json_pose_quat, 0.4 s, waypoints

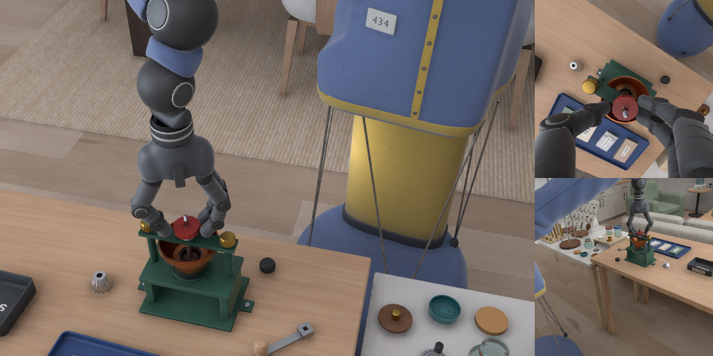R 741 -190 191, 0 0 -100, -60 80 0, 43, tips 0 -34 176, 15 32 178, -15 32 178. Camera 1332 227 925, -68 -31 -67, -41 91 0
{"arm": {"position": [0.741, -0.190, 0.191], "rotation": [0.001, -0.314, 0.949, 0.002], "gripper": 0.043, "thumb": [0.000, -0.034, 0.176], "index": [0.015, 0.032, 0.178], "middle": [-0.015, 0.032, 0.178]}}

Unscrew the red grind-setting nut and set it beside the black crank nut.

{"arm": {"position": [0.739, -0.190, 0.190], "rotation": [-0.002, 0.067, 0.998, 0.002]}}
